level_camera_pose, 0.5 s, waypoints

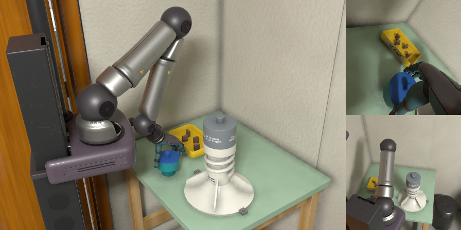R -60 871 1236, 0 100 -1, 66 1 75, 96, tips 15 -11 123, 21 105 124, 4 102 125, -12 101 121, -28 102 104. Base. Camera 1577, -2 48 87, 100 4 0
R485718559500600499566501575096t500500500i500500500m500500500r500500500l500500500 B500500500

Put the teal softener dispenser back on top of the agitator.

R485718559500600499566501575092t500504501m500492500r500492500l501493503
